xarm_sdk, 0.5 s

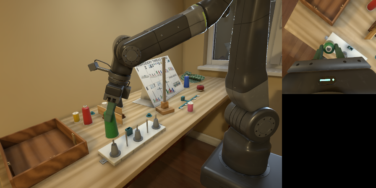R 402 333 179, 26 22 -94, 65 -76 0, 37. Base. Camera -32 606 419, 67 -66 -33, -72 -69 -7
arm.set_servo_cartesian([401.8, 332.8, 178.8, 179.9, -20.2, 40.8])
arm.set_gripper_position(288)
base.move(0.0, 0.0, 0.0)

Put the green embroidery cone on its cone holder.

arm.set_servo_cartesian([402.7, 331.7, 168.1, 179.9, -20.2, 40.8])
arm.set_gripper_position(0)
base.move(0.2, -0.1, 0.0)
